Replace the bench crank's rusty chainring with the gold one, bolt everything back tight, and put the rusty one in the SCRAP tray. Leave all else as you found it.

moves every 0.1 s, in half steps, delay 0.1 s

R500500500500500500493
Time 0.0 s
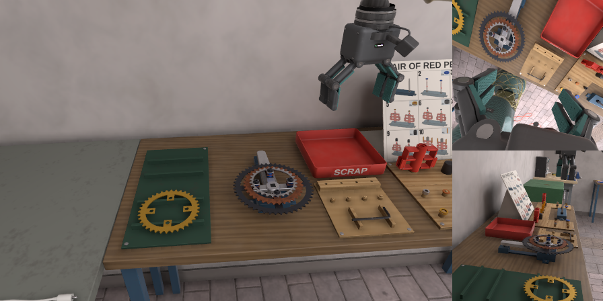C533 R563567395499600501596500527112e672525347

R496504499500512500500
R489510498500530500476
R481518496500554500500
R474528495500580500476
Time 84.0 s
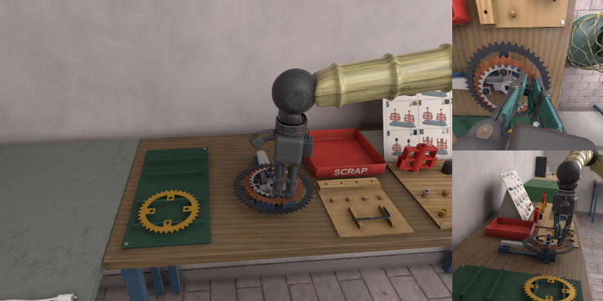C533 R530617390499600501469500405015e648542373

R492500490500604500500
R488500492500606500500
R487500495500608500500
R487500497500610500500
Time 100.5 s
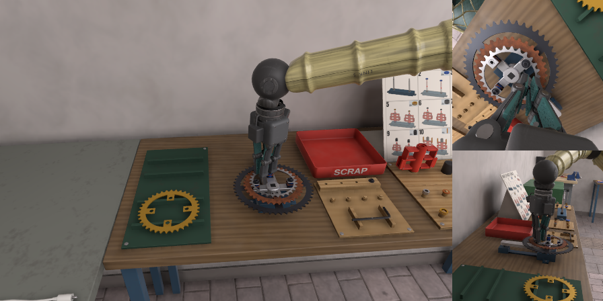C533 R521618410498600501443499582008e633534371

R500500500500484500500
R502500500500476500500
R502500500500468500500
R503500497500456500500
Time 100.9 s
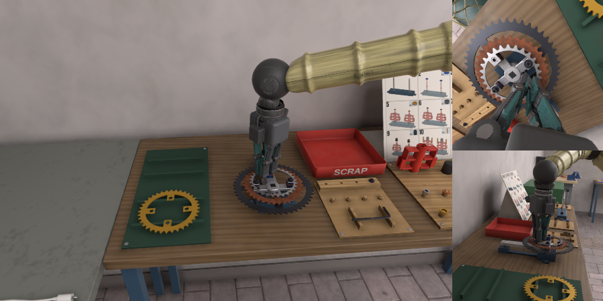C533 R522618409498600500435499576008e634535372

R505500497502442500500
R508500498502420500500
R512500498500400500500
R513500501500392500500
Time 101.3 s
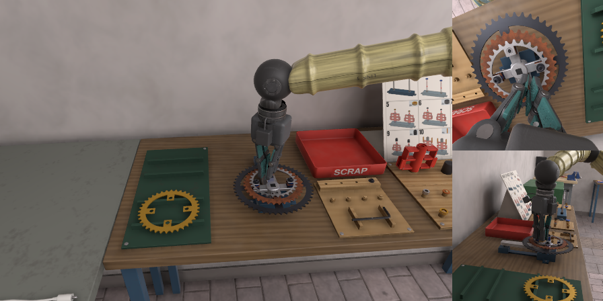C533 R523618408499600501409499540008e637539374

R513500503500390502500e527550523
R512500508500392502500e525550523
R510500510502394502500e520542518
R509500512502394502500e516540517
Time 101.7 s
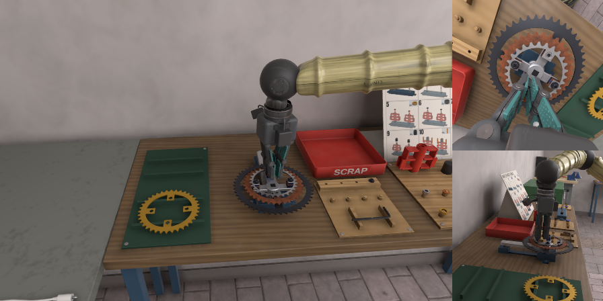C533 R526618408499600500408499462008e643549379

R507500513502396500500
R503500516502396502500
R501500516502396502500
R497500517502396502500
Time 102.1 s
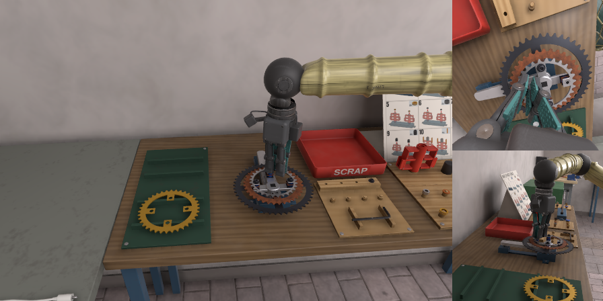C533 R528618410499600500462499408008e646557382

R495500515502396502500
R493500514502396502500e495536515
R491500514502396502500e493536516
R488500511502396502500e491530514
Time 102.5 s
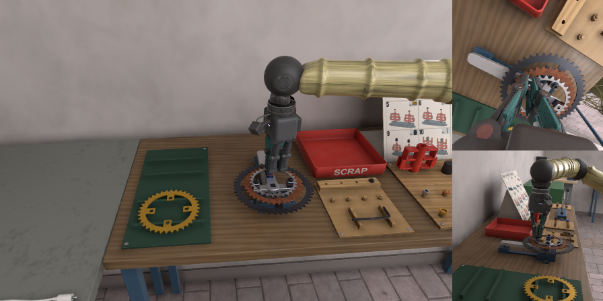C533 R528618413499600500538500407008e646564385

R486500509502396502500e490526512
R485500507502396502500e488528513
R484500503502396502500
R484500501500396502500
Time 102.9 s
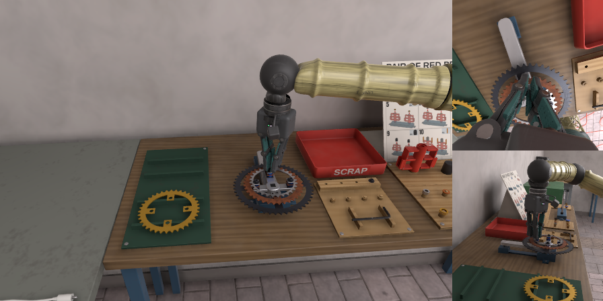C533 R526618416499600500592501461008e643570388

R485500499500396502500
R485500495500396502500
R486500493502396502500
R490500492500406502500e491522508
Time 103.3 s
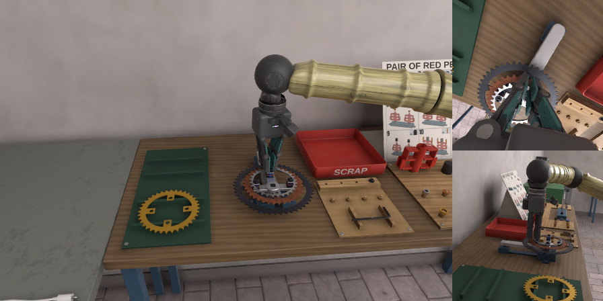C533 R523618416499600500593501537008e641574390

R495500495500444500500e495516505
hold
R500500500500496500500
hold
